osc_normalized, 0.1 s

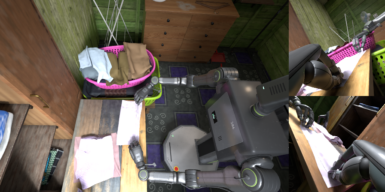R 559 -360 360, 35 36 -87, 61 61 50, 0, tips 19 52 148, 26 64 150, 5 60 150, -15 57 144, -32 59 130. L 577 -5 360, 14 -71 -69, -30 64 -71, 0, tips 14 -50 148, 26 -60 149, 5 -63 150, -15 -58 145, -33 -60 130. Camera 624 276 1616, -8 -49 -87, -100 2 8

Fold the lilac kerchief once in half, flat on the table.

[-0.030, 0.005, 0.000, 0.000, 0.000, 0.000, 1.00, 0.000, 0.000, 0.000, 0.000, 0.000, 0.000, 0.000, 0.000, 0.000, 0.000, 0.000, 0.000, 0.000, 0.000, 0.000, -0.040, 0.003, -0.001, 0.000, 0.000, 0.000, 1.00, 0.000, 0.000, 0.000, 0.000, 0.000, 0.000, 0.000, 0.000, 0.000, 0.000, 0.000, 0.000, 0.000, 0.000, 0.000]
